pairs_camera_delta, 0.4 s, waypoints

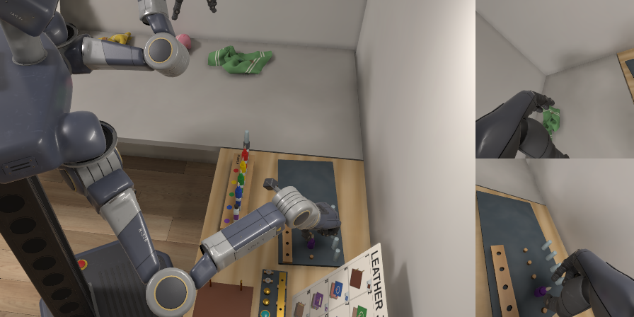R 195 189 1168, 0 70 72, 80 -43 42, 13, tips 15 27 124, 15 67 126, 7 44 74, -10 40 66, -22 39 59. L -126 -423 1325, 0 69 72, -91 29 -28, 96, tips 15 12 123, 21 -106 124, 4 -106 125, -13 -107 122, -28 -104 102. Base. Camera 1041, 0 -69 -72

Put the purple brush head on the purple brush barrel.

R: position x=-1 y=+31 z=+32 rotation rx=+0.1 ry=+0.3 rz=-0.2 grip=-1 thumb thumb_x=+0 thumb_y=+0 thumb_z=+0 index index_x=+0 index_y=+0 index_z=+0 middle middle_x=+0 middle_y=+0 middle_z=-1 ring ring_x=+0 ring_y=+0 ring_z=+0 little little_x=+0 little_y=+0 little_z=+0 | L: position x=+0 y=+0 z=+0 | base forward=+0 left=+0 turn_left=+0.0
